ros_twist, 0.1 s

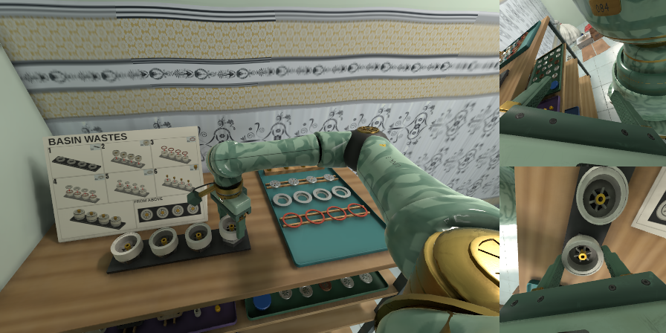R 483 -284 66, 0 0 -100, 100 -4 0, 67. L 272 37 -18, -35 -82 -45, -53 57 -63, 110. Base. Head -43 33. Camera 169 -61 505, 61 -57 -54, -68 -73 0

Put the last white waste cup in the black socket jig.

right_twist: {linear: {x: 0.005, y: 0.000, z: -0.024}, angular: {x: 0.00, y: 0.00, z: 0.00}}
right_gripper: {position: 0.057}
left_twist: {linear: {x: 0.000, y: 0.000, z: 0.000}, angular: {x: 0.00, y: 0.00, z: 0.00}}
left_gripper: {position: 0.110}
cmd_vel: {linear: {x: 0.000, y: 0.000}, angular: {z: 0.00}}
head: {pan: 0.00, tilt: 0.00}
